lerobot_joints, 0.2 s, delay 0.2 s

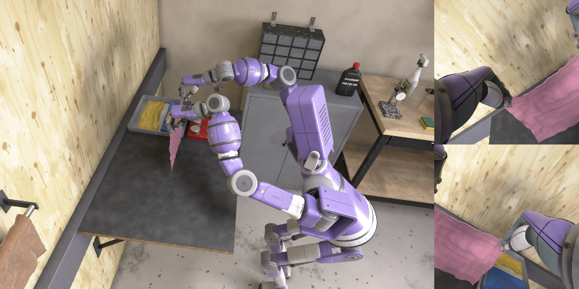R joints -2 141 52 79 96 -51 40, 671 -238 1197, 34 -1 -94, 94 -1 34, 0, tips 15 39 126, 21 51 126, 4 48 127, -13 47 121. L joints 135 -1 -50 63 32 -94 44, 674 -39 1196, 35 0 -94, -94 1 -35, 0, tips 12 -39 126, 20 -51 126, 3 -50 126, -13 -47 121. Torso joints 318. Base. Camera 471 858 1980, 2 -73 -69, -99 -11 9
{"right_j1.pos": -2.0, "right_j2.pos": 141.4, "right_j3.pos": 51.6, "right_j4.pos": 79.2, "right_j5.pos": 95.8, "right_j6.pos": -50.8, "right_j7.pos": 39.7, "right_grip.pos": 0, "right_thumb_x.pos": 15.1, "right_thumb_y.pos": 39.5, "right_thumb_z.pos": 126.1, "right_index_x.pos": 21.5, "right_index_y.pos": 50.7, "right_index_z.pos": 125.8, "right_middle_x.pos": 4.3, "right_middle_y.pos": 48.4, "right_middle_z.pos": 126.6, "right_ring_x.pos": -12.6, "right_ring_y.pos": 47.2, "right_ring_z.pos": 121.2, "left_j1.pos": 134.6, "left_j2.pos": -0.7, "left_j3.pos": -50.2, "left_j4.pos": 63.3, "left_j5.pos": 32.0, "left_j6.pos": -94.2, "left_j7.pos": 43.6, "left_grip.pos": 0, "left_thumb_x.pos": 12.3, "left_thumb_y.pos": -39.4, "left_thumb_z.pos": 125.5, "left_index_x.pos": 19.9, "left_index_y.pos": -51.1, "left_index_z.pos": 125.8, "left_middle_x.pos": 2.8, "left_middle_y.pos": -49.9, "left_middle_z.pos": 126.5, "left_ring_x.pos": -12.7, "left_ring_y.pos": -47.1, "left_ring_z.pos": 121.1, "t1.pos": 318.0, "forward.pos": 0.0, "left.pos": 0.0, "turn_left.pos": 0.0}

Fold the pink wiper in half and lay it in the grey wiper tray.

{"right_j1.pos": -1.9, "right_j2.pos": 141.3, "right_j3.pos": 51.6, "right_j4.pos": 79.3, "right_j5.pos": 95.8, "right_j6.pos": -50.8, "right_j7.pos": 39.6, "right_grip.pos": 0, "right_thumb_x.pos": 16.6, "right_thumb_y.pos": 60.6, "right_thumb_z.pos": 119.4, "right_index_x.pos": 19.8, "right_index_y.pos": 38.4, "right_index_z.pos": 121.0, "right_middle_x.pos": 4.8, "right_middle_y.pos": 41.9, "right_middle_z.pos": 123.3, "right_ring_x.pos": -12.6, "right_ring_y.pos": 47.1, "right_ring_z.pos": 121.1, "left_j1.pos": 134.7, "left_j2.pos": -0.7, "left_j3.pos": -50.3, "left_j4.pos": 63.3, "left_j5.pos": 32.0, "left_j6.pos": -94.3, "left_j7.pos": 43.7, "left_grip.pos": 0, "left_thumb_x.pos": 16.4, "left_thumb_y.pos": -58.5, "left_thumb_z.pos": 119.3, "left_index_x.pos": 19.4, "left_index_y.pos": -38.4, "left_index_z.pos": 120.8, "left_middle_x.pos": 4.0, "left_middle_y.pos": -43.8, "left_middle_z.pos": 123.3, "left_ring_x.pos": -12.7, "left_ring_y.pos": -47.1, "left_ring_z.pos": 121.2, "t1.pos": 318.0, "forward.pos": 46.2, "left.pos": -69.3, "turn_left.pos": -0.1}
